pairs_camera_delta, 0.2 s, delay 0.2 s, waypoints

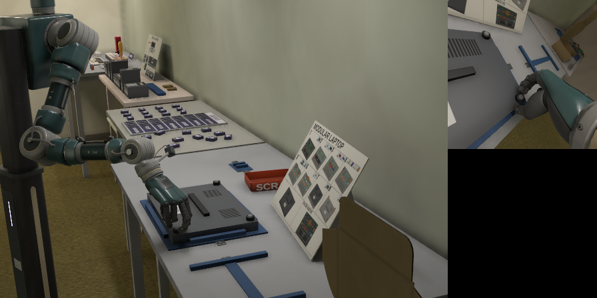R -127 202 1667, 5 96 28, 77 14 -62, 31, tips 15 24 124, 23 70 126, 7 70 125, -10 40 66, -21 39 59. Base. Camera 704, -4 -96 -28

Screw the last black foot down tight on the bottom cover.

position x=+2 y=-1 z=-3 rotation rx=-1.0 ry=-29.9 rz=-7.5 grip=-1 thumb thumb_x=+1 thumb_y=+1 thumb_z=+0 index index_x=+0 index_y=+1 index_z=-1 middle middle_x=+0 middle_y=+0 middle_z=+0 ring ring_x=+0 ring_y=+1 ring_z=-1 little little_x=+0 little_y=+0 little_z=+0 | base forward=+0 left=+0 turn_left=-0.1
